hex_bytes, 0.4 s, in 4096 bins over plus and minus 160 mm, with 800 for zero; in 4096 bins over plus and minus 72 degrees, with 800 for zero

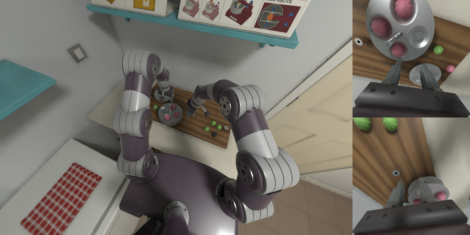R 90 633 440, -16 98 14, -61 1 -79, 40. L -60 622 554, 6 99 15, -94 0 34, 50. Base. Head 18 57. Camera 767, 0 84 54, 100 0 0

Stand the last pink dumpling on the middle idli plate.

7F9800803800800800939704C1E94280A7AD85378A800800800800800
